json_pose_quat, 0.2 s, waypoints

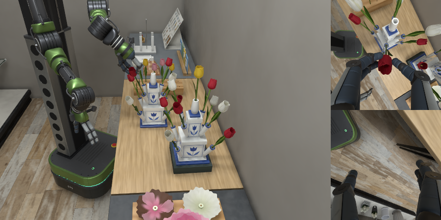R 407 -394 80, 12 -5 -99, 95 -27 13, 126, tips 0 -75 146, 12 74 147, -12 74 147. L 552 -175 353, 9 39 -92, 99 -8 6, 23, tips 0 22 145, 12 -15 146, -12 -22 146. Base. Camera 1113 -1084 873, -33 75 -57, 91 41 2
{"right": {"position": [0.407, -0.394, 0.080], "rotation": [0.057, 0.798, 0.600, 0.032], "gripper": 0.126, "thumb": [0.000, -0.075, 0.146], "index": [0.012, 0.074, 0.147], "middle": [-0.012, 0.074, 0.147]}, "left": {"position": [0.552, -0.175, 0.353], "rotation": [0.115, -0.715, -0.668, -0.171], "gripper": 0.023, "thumb": [0.000, 0.022, 0.145], "index": [0.012, -0.015, 0.146], "middle": [-0.012, -0.022, 0.146]}, "base": [0.000, 0.000, 0.000]}

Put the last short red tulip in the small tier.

{"left": {"position": [0.555, -0.164, 0.327], "gripper": 0.020, "thumb": [0.000, 0.020, 0.145], "index": [0.012, -0.014, 0.146], "middle": [-0.012, -0.020, 0.146]}}
